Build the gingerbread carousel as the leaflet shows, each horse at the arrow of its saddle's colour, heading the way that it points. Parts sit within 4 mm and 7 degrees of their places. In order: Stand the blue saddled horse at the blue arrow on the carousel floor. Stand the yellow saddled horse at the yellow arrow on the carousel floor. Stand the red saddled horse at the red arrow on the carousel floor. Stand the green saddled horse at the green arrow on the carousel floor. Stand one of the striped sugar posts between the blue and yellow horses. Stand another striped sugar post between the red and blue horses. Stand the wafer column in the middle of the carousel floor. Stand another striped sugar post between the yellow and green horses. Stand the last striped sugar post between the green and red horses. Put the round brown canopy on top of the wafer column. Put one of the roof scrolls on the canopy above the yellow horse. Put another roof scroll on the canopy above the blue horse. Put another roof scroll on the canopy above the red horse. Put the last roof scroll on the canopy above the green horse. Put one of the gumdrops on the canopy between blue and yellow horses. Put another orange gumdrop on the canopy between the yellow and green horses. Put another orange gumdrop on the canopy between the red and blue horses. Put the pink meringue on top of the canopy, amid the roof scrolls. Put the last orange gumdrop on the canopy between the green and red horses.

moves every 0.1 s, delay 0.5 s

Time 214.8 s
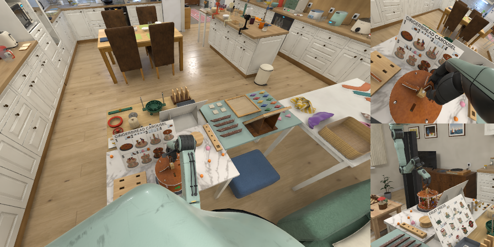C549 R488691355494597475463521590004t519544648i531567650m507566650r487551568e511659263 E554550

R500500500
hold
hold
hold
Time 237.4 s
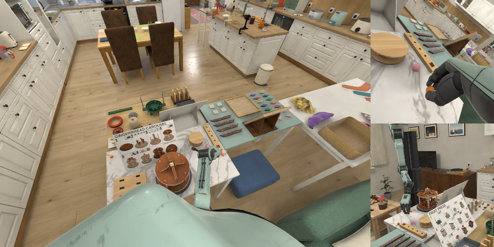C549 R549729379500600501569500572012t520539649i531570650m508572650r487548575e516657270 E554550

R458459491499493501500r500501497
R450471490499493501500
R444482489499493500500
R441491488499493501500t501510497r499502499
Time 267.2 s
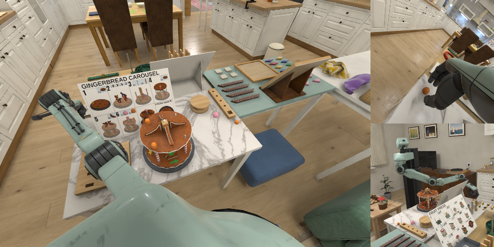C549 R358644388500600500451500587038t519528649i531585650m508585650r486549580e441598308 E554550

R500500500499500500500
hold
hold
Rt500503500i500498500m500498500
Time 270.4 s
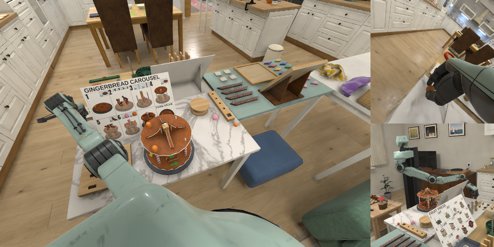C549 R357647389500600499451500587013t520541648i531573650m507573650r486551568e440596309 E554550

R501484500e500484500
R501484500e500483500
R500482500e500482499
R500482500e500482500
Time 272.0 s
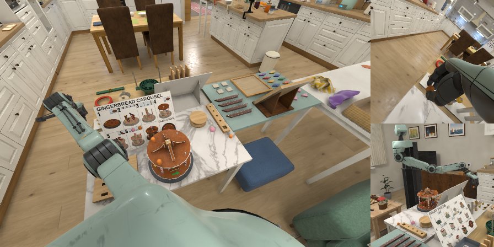C549 R357646389500600499451500587013t520541648i531573650m507573650r486551568e440596309 E554550

R500483500e500483499
R500483500e500484500
R501485499e500485499
R501483500e500483499
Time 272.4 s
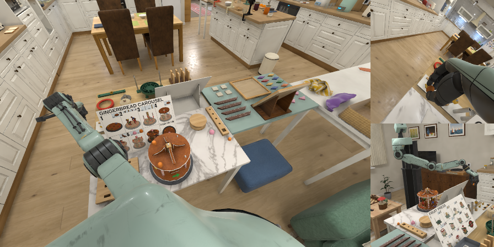C549 R357646389500600499451500587013t519541648i531573650m507573650r486551568e440596309 E554550

R500482500e500482500
R500483500e500483500
R500484499e500484499
R500482500e500483499
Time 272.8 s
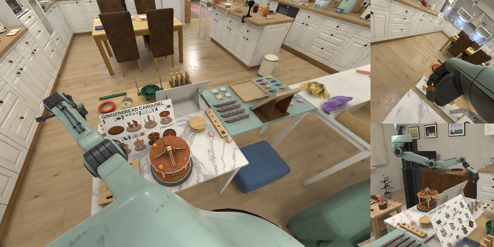C549 R357646389500600499451500587013t519541648i531573650m507573650r486551568e440596308 E554550

R500483500e500483499
R501483500e500483499
R501483499t501508498i499495498m501495498e500483499
R500483500e500482499
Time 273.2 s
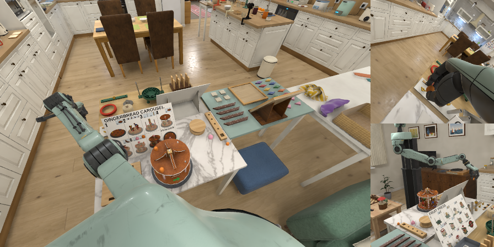C549 R357646389500600499451500587013t519541648i531573650m507573650r486551568e440596308 E554550

R500486500e500483499
R500490500e500487499
R500495499e500493499
Re500498499
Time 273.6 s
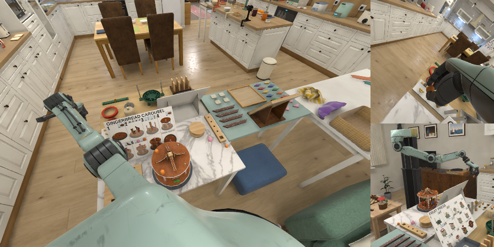C549 R357646389500600499451500587013t519541648i531572650m508573650r486551568e440596308 E554550

R500499500
hold
hold
hold
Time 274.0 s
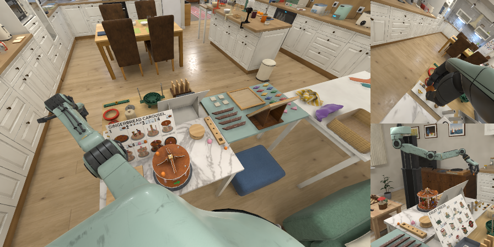C549 R357648389500600499451500587013t519540648i531572649m509573649r486551568e440596308 E554550

R509495499
R518491498
R527495496
R533501495
R536505495
R542507495
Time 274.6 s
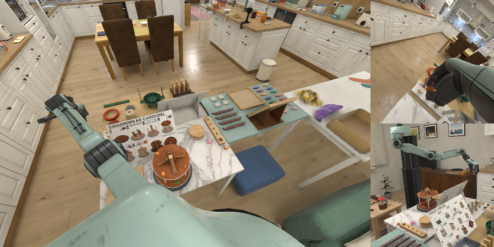C549 R357648389500600499451500587013t519540648i531572649m509573649r486551568e441599308 E554550

R548510494
R554512494
R558512493500499499500
R560513492
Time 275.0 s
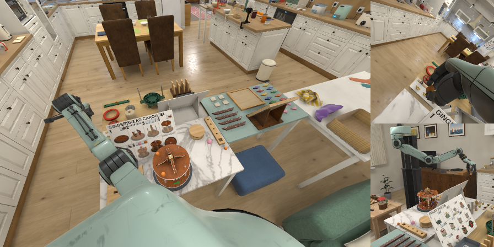C549 R370647387499600500452500587013t519540648i531572649m509573649r486551568e450614305 E554550

R560514492
R560514493
R560513493
R560513492499499499500
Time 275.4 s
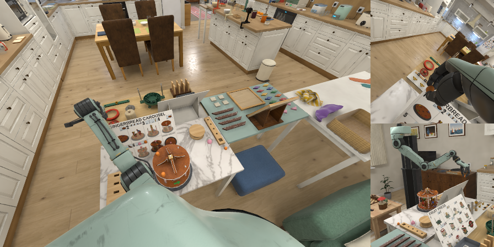C549 R392651385499600500451499587013t519540648i531572649m509573649r486551568e465631300 E554550

R560513492
R560513493
R560513493
R560514493
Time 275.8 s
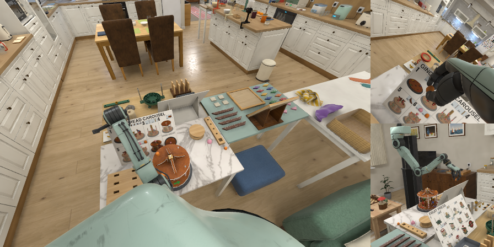C549 R418657381499600501451499587013t519540648i531572649m509573649r486551568e481643293 E554550

R559514493499499499500
R560513493
R560513492
R556514492t502509498
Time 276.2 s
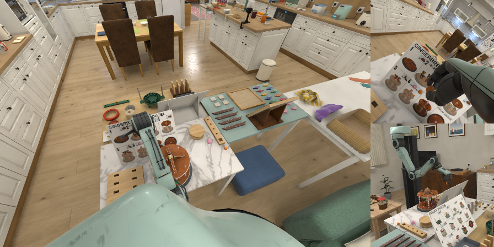C549 R444662377499600501450499587013t519540648i531572649m509573649r486551568e495651285 E554550

R551516494
R538517496
R521518497
R508513499
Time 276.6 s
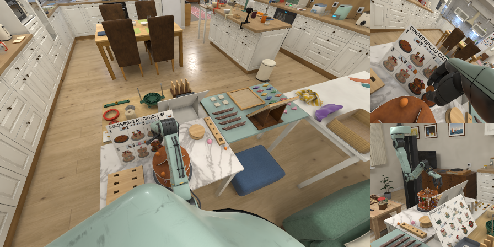C549 R471668374499600500449499586013t519540648i531572649m509573649r486551568e506655277 E554550

hold
hold
hold
Rt499506499i499497500m500498499
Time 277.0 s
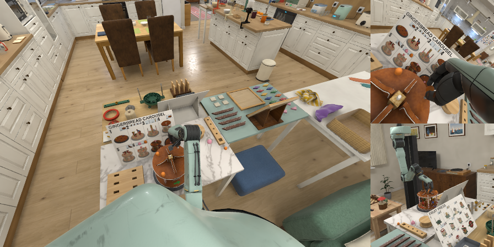C549 R490675371499600500449499586013t520540649i531572649m509573649r486551568e511657271 E554550

hold
Ri499497499
Rt500506498
hold
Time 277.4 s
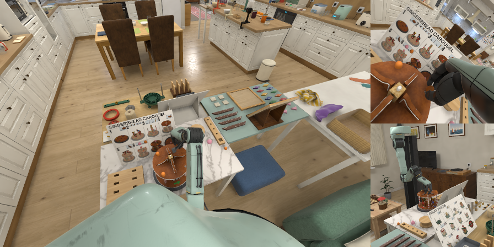C549 R492678371500600500449500586013t521540649i531572649m509572649r486551568e512657270 E554550

hold
hold
R501503499
R501506498499499500500
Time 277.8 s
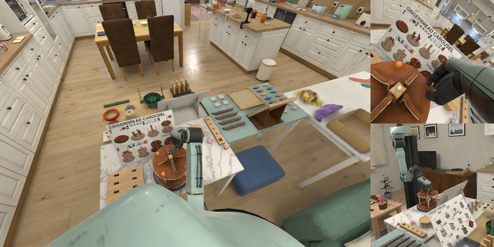C549 R491678371500600500449500586014t520540649i531573650m509573649r486551568e511657270 E554550

R500506498
R500504500
R500504500
R500504500
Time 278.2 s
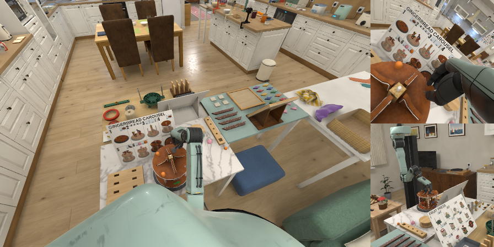C549 R492678371500600500449500586014t520540649i531573650m509573649r486551568e511657270 E554550

R500504500
R500504500
R500505499
R500505499
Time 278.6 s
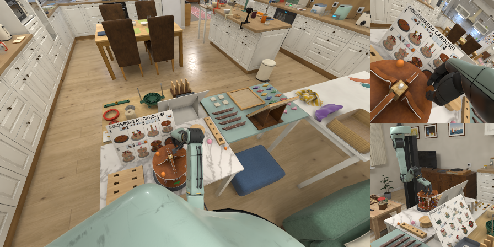C549 R492680371500600499448501586014t520540649i531573650m509573649r486551568e512658269 E554550

hold
hold
hold
Rt500503499i500498499m500498499
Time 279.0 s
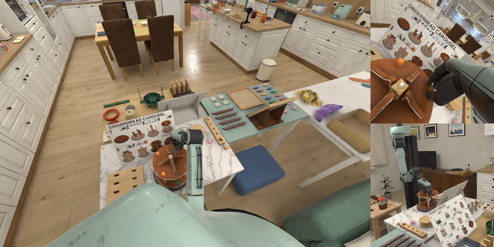C549 R492682371500600499448501586014t520540649i531573650m509573649r486551568e512658268 E554550

Rt500501500i500499500m500499500
Rt500499500i500501500m500501500
hold
Rt500499500i500502500m500502500
